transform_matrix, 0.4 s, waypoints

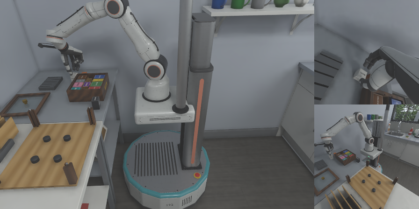R 609 -261 863, 0 1 -100, -16 -99 -1, 49, tips 21 31 176, 34 101 177, 9 102 178, -14 57 94, -30 55 84. Base. Camera 100 1063 1441, -3 -83 -55, -100 5 -1
matrix: 0.987 -0.162 -0.004 0.609 -0.162 -0.987 0.009 -0.261 -0.005 -0.008 -1.000 0.863; gripper: 0.049; thumb: 0.021 0.031 0.176; index: 0.034 0.101 0.177; middle: 0.009 0.102 0.178; ring: -0.014 0.057 0.094; little: -0.030 0.055 0.084
base: 0.000 0.000 0.000

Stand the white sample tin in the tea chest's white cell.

matrix: 0.988 -0.156 -0.011 0.609 -0.155 -0.988 0.007 -0.260 -0.012 -0.005 -1.000 0.850; gripper: 0.045; thumb: 0.021 0.036 0.175; middle: 0.008 0.099 0.177; ring: -0.014 0.057 0.093; little: -0.031 0.056 0.084
